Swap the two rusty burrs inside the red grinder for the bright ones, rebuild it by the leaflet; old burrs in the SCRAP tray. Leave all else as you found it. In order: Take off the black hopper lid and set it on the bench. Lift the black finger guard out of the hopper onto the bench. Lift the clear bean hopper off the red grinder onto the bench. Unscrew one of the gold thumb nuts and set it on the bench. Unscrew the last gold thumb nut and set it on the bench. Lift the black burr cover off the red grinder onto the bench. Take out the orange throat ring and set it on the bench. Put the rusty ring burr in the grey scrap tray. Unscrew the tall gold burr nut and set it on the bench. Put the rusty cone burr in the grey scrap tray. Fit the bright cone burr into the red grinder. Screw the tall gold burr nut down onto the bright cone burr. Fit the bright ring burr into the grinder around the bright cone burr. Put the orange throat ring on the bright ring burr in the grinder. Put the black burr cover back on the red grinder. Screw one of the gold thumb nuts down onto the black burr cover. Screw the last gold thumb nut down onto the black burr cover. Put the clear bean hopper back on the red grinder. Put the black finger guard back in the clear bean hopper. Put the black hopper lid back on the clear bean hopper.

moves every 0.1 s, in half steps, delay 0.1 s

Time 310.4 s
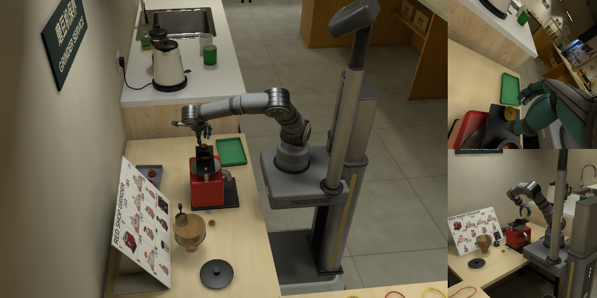C538 R475749587500600500525500597042t512512604i521566605m505567605e547676551

R500496500500386500500e586442619
R499504499500404500500e569466580
R499506499500416497500e557490520
R497502497501424499500
R499494499501424501500
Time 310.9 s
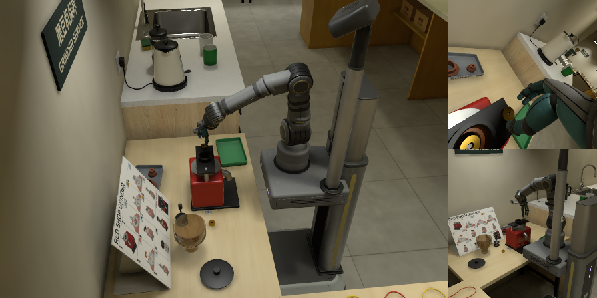C538 R475749587501600500451501587042t512512604i521566605m505567605e562669564

R499492501500422503500
R502488490499436501500
R504480472
R508476438500488500500
R511476406500504500500
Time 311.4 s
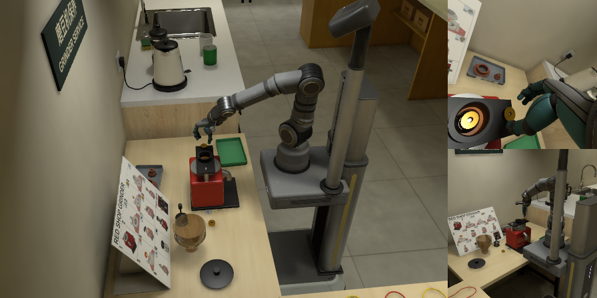C538 R476747584500600499419500559042t512512604i521566605m505567605e571669563

R514480380500508500500
R519486368500510500500
R519492362500510500500
R519500359500510500500e500512465
R518518363499510499500e487514457
